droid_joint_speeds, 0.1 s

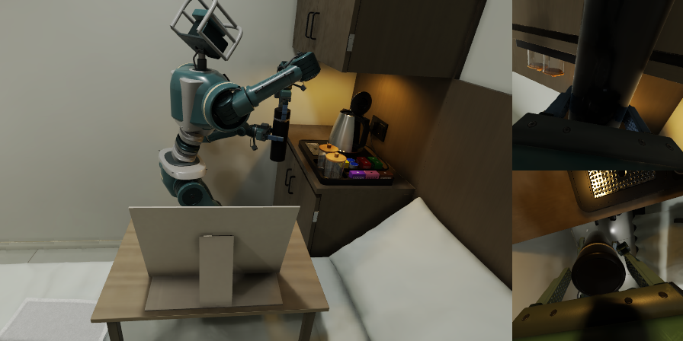R joints 124 22 -111 103 -60 78 95, 405 -52 1070, 0 0 -100, -40 -92 0, 98. L joints 3 16 -44 121 2 -23 10, 416 -62 962, 71 -71 -1, 71 71 1, 77. Torso joints 397. Base. Camera -414 -1256 1494, 45 77 -45, 88 -47 7

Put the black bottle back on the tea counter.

[0.05, 0.01, 0.04, -0.04, 0.06, 0.07, -0.03, 0.11, 0.00, 0.00, 0.00, 0.00, 0.00, 0.00, 0.00, 0.38, 0.000, 0.000, 0.000, 0.00]
